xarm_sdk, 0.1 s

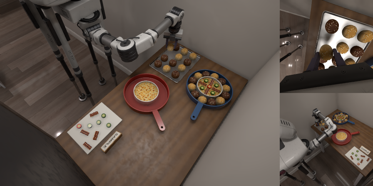R 624 315 86, 1 0 -100, 88 47 1, 43. Camera 1032 -456 830, -36 40 -84, 75 66 0
arm.set_servo_cartesian([624.4, 314.9, 86.4, 179.3, 0.1, 118.2])
arm.set_gripper_position(331)

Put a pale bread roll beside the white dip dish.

arm.set_servo_cartesian([625.5, 272.5, 99.4, 179.3, 0.1, 120.7])
arm.set_gripper_position(326)
